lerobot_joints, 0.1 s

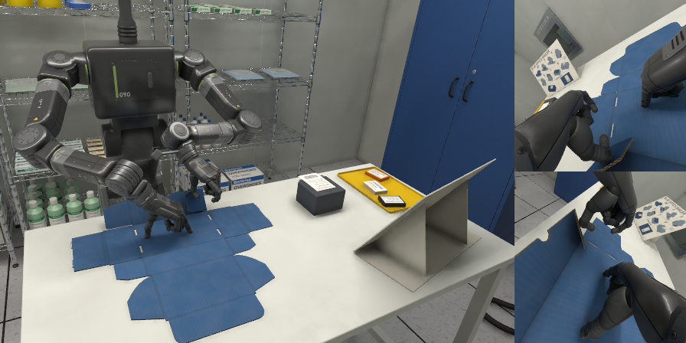R joints 60 20 -66 66 85 -62 -46, 532 -32 12, 0 0 -100, 18 98 0, 73, tips 17 -13 122, 15 106 124, 6 44 74, -10 40 66, -21 39 60. L joints 55 23 -74 106 12 -107 94, 483 99 58, 15 8 -99, -86 -48 -17, 30, tips 16 -16 107, 16 -78 108, 6 -44 74, -10 -40 66, -21 -39 60. Torso joints 349. Base. Camera 1401 -261 658, -77 45 -45, 47 88 6
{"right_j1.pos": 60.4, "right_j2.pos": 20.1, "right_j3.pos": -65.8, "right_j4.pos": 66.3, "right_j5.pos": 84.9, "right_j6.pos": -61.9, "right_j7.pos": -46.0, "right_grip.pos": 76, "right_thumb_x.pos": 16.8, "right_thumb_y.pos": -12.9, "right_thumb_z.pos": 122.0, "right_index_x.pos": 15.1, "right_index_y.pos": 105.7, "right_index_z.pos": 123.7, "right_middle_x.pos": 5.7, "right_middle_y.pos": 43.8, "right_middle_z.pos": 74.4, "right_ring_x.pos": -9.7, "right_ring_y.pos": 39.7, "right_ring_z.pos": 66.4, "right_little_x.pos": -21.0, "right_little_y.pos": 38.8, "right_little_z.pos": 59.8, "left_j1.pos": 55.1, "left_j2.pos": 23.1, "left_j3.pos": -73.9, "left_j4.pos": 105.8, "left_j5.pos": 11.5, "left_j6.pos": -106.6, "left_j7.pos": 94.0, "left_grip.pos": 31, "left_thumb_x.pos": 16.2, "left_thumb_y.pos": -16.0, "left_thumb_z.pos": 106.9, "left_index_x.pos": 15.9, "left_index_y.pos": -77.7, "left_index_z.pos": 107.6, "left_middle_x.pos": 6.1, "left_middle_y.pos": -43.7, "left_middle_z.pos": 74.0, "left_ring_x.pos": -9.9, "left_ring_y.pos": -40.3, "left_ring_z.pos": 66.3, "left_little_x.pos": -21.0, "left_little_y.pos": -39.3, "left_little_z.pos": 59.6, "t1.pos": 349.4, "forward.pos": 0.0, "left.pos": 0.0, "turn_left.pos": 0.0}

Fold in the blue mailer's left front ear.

{"right_j1.pos": 59.4, "right_j2.pos": 19.7, "right_j3.pos": -65.7, "right_j4.pos": 64.4, "right_j5.pos": 85.5, "right_j6.pos": -61.3, "right_j7.pos": -49.0, "right_grip.pos": 60, "right_thumb_x.pos": 3.8, "right_thumb_y.pos": -6.0, "right_thumb_z.pos": 122.0, "right_index_x.pos": 16.1, "right_index_y.pos": 105.4, "right_index_z.pos": 123.8, "right_middle_x.pos": 5.7, "right_middle_y.pos": 43.8, "right_middle_z.pos": 74.3, "right_ring_x.pos": -9.7, "right_ring_y.pos": 39.8, "right_ring_z.pos": 66.3, "right_little_x.pos": -21.3, "right_little_y.pos": 38.6, "right_little_z.pos": 60.2, "left_j1.pos": 53.9, "left_j2.pos": 21.1, "left_j3.pos": -74.5, "left_j4.pos": 105.8, "left_j5.pos": 10.0, "left_j6.pos": -110.4, "left_j7.pos": 96.5, "left_grip.pos": 31, "left_thumb_x.pos": 16.7, "left_thumb_y.pos": -15.3, "left_thumb_z.pos": 106.8, "left_index_x.pos": 15.2, "left_index_y.pos": -77.6, "left_index_z.pos": 107.8, "left_middle_x.pos": 6.1, "left_middle_y.pos": -43.0, "left_middle_z.pos": 74.6, "left_ring_x.pos": -10.0, "left_ring_y.pos": -40.1, "left_ring_z.pos": 66.7, "left_little_x.pos": -21.5, "left_little_y.pos": -38.8, "left_little_z.pos": 59.0, "t1.pos": 348.9, "forward.pos": 0.0, "left.pos": 0.0, "turn_left.pos": 0.0}
